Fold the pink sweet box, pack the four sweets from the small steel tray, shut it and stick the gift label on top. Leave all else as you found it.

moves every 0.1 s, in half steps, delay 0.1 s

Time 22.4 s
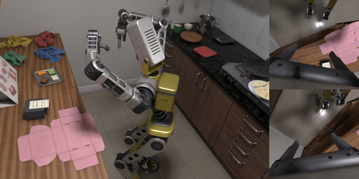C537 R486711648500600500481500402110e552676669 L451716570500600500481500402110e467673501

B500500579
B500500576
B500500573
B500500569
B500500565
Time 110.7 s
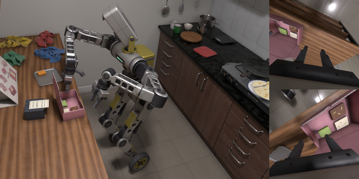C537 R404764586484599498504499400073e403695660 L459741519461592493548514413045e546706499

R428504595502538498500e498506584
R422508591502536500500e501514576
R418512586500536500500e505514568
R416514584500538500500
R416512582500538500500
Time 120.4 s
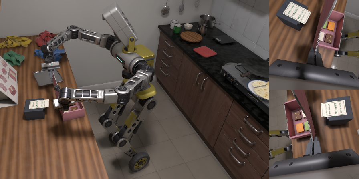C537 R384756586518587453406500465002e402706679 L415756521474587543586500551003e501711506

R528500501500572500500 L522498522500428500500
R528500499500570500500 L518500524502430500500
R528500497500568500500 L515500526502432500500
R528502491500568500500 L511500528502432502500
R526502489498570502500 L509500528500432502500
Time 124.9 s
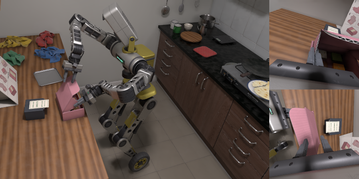C537 R414740565477594473415467459043e415675649 L426764540421548462457500590003e504707505

R490554498510500480500
R480552494510500482500
R478548492508500486486
R484534494504500492500
R490518498
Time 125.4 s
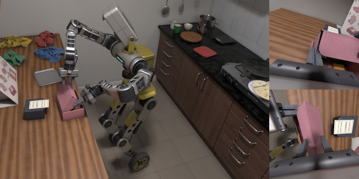C537 R412751563492598481411484457030e411684644 L426764539421548462456500590003e504706505

hold
R496508502500502502497 L500500504502502500522
hold
hold
hold
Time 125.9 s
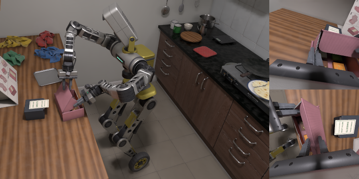C537 R411752563492598481411484457028e411684644 L426764539422549462456501590003e504706505

hold
hold
L506496500502500498500
L534478515508500484500
L564460525513500470500
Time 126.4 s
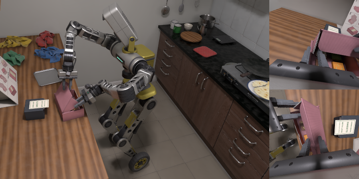C537 R411752563492598480411484457028e411684644 L426764540421549463457500590025e505706505

L566456515510500476500e548448493
R498508504500500502500 L550466487504502488503e564466487
R506518508494500518500 L537478451504512484500e606482478
R516530512485502534500 L531486425509522472503
R522536514481502542500 L528486413513528466500
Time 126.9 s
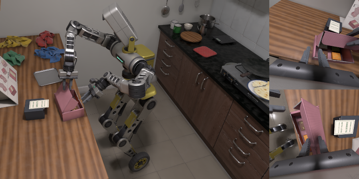C537 R412753564484596477413475458028e412681646 L441754536432568471462501593030e529696501

R522538514481500542500 L522486412511532464500
R518540512481500542500 L518486410509534462500
R516540512481500540500 L516490418509532462500
R512542510481500540500 L509494450506520476500
R512540508485500534500
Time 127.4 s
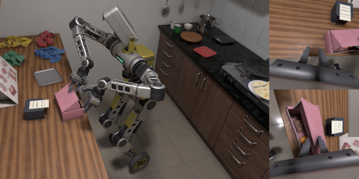C537 R418761566453580462428440465028e418675640 L446751515451587493487500599030e543697501

R512526506498500504500e506508476 L502500500498502498500
R514512508515502470509
R514504508523502452500
R518508508523500448519
R520514508523498448500
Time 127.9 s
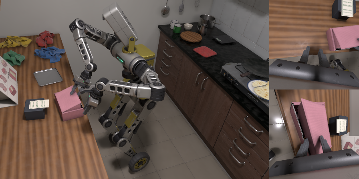C537 R421767569460586467422449463049e417677639 L447750513454589496490500600030e543697501

R520524508521498450508
R516532506517500460500
R508536504513500472500
R504524502508500484500
R502510502
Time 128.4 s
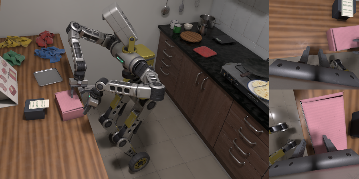C537 R425773570493598480411485457058e410687642 L447750513454589496490500600030e543697501

hold
hold
R490462496500502506497
R476426488498506514489
R449428471495512530500e534450487 L500500500
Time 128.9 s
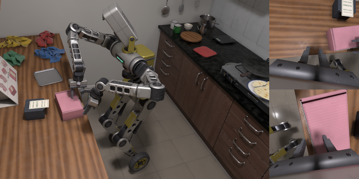C537 R423768569491598481411483458047e412683643 L447751513454589496490500600030e543697501

R421460456495518544492
R407476446493522554500
R403480446491522556491
R403480446491520556500e537508431
R411482450493520552500e519534438
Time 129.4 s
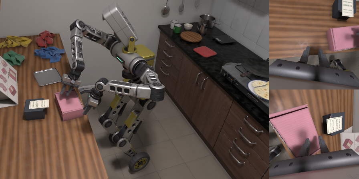C537 R405759558453586480418449473030e421677632 L447751513454589495490500600030e543697501

R445488469495514534500e505534462
R480496488
hold
hold
hold
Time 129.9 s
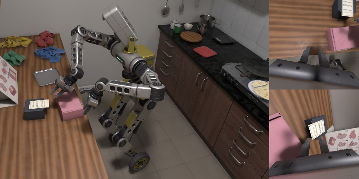C537 R392756551432571483431430483030e423682623 L447750513454589495490500600030e543697501

hold
R484524496e482530498
R470546489e474552494
R460558487e476558492
R462554487500498502500e476562494
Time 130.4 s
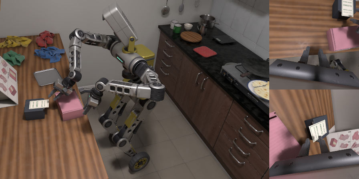C537 R387764549432571483431430483030e419691622 L447751513454589496490500600030e543697501

R468544491
R472530493
R478510494
R486494496
R492480498
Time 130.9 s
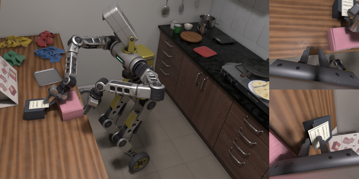C537 R380770547431571482432429482030e417698621 L447751513454589496490500600030e543697501

R494472498
R496480500
hold
R500500500
R500500500500500500470
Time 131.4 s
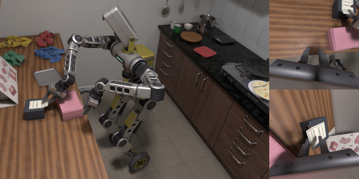C537 R380766547431571482432429482030e417697622 L447751513454589496490500600030e543697501

hold
hold
hold
R498498500
R496476500
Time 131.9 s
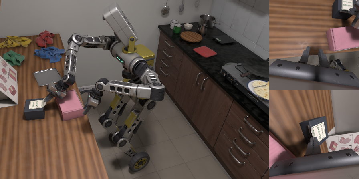C537 R380766547431570482432429482000e417696622 L447751513454589496490500600030e543697501

R492448498
R490434498
R492432498
R490432498
R490438498
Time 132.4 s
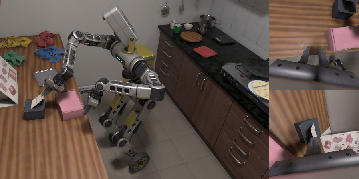C537 R377750547431571482432429482000e418689625 L447751513454589496490500600030e543697501

R494462498
hold
hold
hold
R541484527500490500500
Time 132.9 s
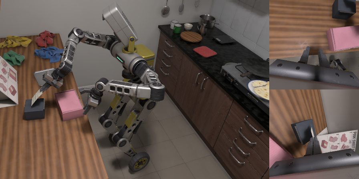C537 R377745546431571482432429482000e418688626 L447751513454589496490500600030e543697501

R583470552500478500500
R603470564500474500500
R605490562500476500500e503450564
R601522554500482500500e507468536
R595548546500490498500e506488506
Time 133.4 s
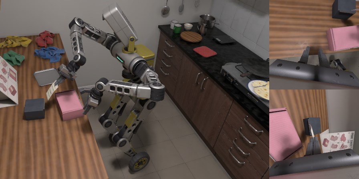C537 R401742561436570469437429470000e417675642 L447751513454589496490500600030e543697501

R567566533502494498500
R542572519
R530570515
R528562515
R528556515
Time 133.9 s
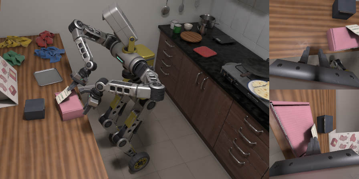C537 R413758567437571467437429467000e417678637 L447751513454589496490500600030e543697501

R528552513502500496500
R518534510508500482500e494512500
R508514506517500466514
R500504502525500452500
R498506498531500443515
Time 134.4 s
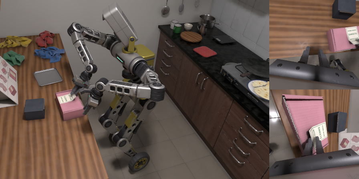C537 R418767570454586477424449460014e414684637 L447751513454589496490500600030e543697501

R496510496531500437500
R496512496531500437512
R500514498527498445500
R502516500521498454506
R502518502512500474500
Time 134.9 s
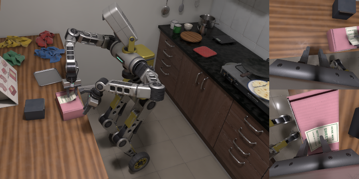C537 R417770569504600502411505454044e408697637 L447751513454589495490500600030e543697501

R502520502
R502514500
R500508500500500500512
hold
R498504500
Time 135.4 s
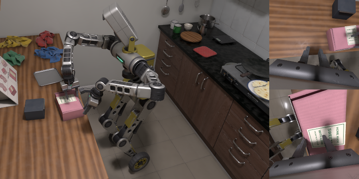C537 R418772569508600504412509454056e408699637 L447750513454589495490500600030e543697501

R498486500
R498468500
R500472500
R502488502
hold
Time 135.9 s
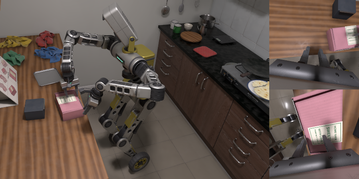C537 R418767569508600504412509454056e408697637 L447751513454589496490500600030e543697501

hold
R498514496496502510460
R496528494492502516460
R496530496494502512460
R498524500
R500514500
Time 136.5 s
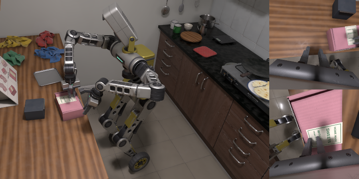C537 R417772568500600500410500455006e408698637 L447751513454589496490500600030e543697501

hold
R498496498500500500500
R490486496
R466486483
R447494473
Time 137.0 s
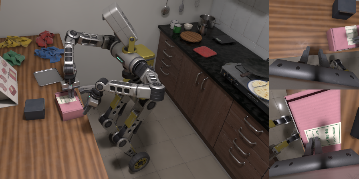C537 R415771568500600500410500455006e408697637 L447751513454589496490500600030e543697501

R458510479
R484518492
R498514500
R500506500
R498496500
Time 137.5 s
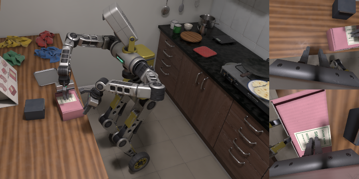C537 R408773564500600500410500455006e408700634 L447750513454589495490500600030e543697501

R490488496
R466486483
R447494473
R460510479
R484518492
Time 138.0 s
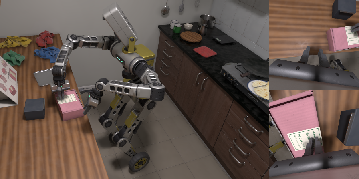C537 R400771560500600500410500456006e410702631 L447751513454589496490500600030e543697501

R498514500
hold
hold
R514468516500500502506e498466522
R529428535498500506522
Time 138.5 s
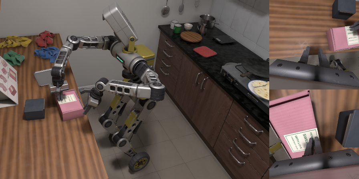C537 R401770561500600500411500455010e410701631 L447751513454589496490500600030e543697501

R541412557494500510500
R547422573494500512516
R546430579494500514500
R548430579494500514516
R548430579494500514500
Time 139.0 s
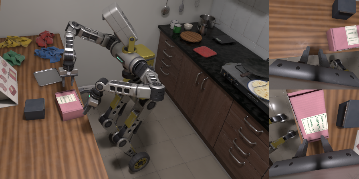C537 R412750579488599493412486456060e409683653 L447751513454589496490500600030e543697501

R545434575494500514500e521450576
R529460547
R512486518
hold
hold
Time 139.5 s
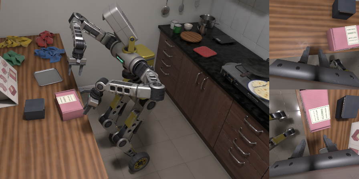C537 R418741589482598490413479456060e411677664 L447751513454589496490500600030e543697501

hold
hold
hold
hold
hold
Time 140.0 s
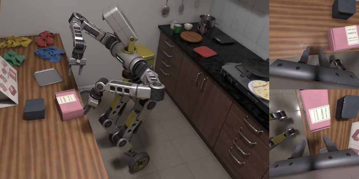C537 R418741589482598491413479456060e411677664 L447751513454589496490500600030e543697501

hold
hold
hold
hold
hold
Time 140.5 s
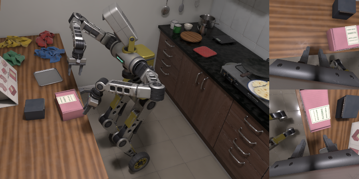C537 R418741589482598491413480456060e411677664 L447751513454589496490500600030e543697501

done
